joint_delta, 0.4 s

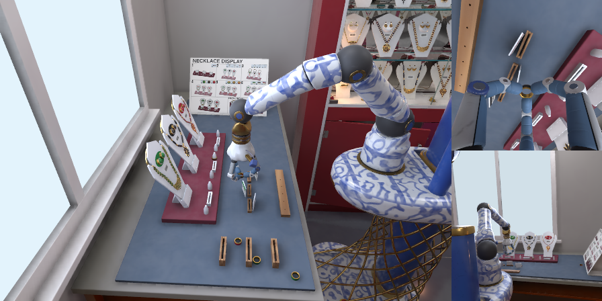R joints -34 44 -35 90 29 56 -7, 565 92 960, -1 0 -100, 100 -6 -1, 17, tips 0 -17 131, 14 8 131, -15 8 132. Torso joints 585. Base. Camera 563 904 1602, 5 -83 -55, -100 -6 -1

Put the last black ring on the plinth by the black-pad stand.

R642586543325482564355485t500504498i493496495m507497496
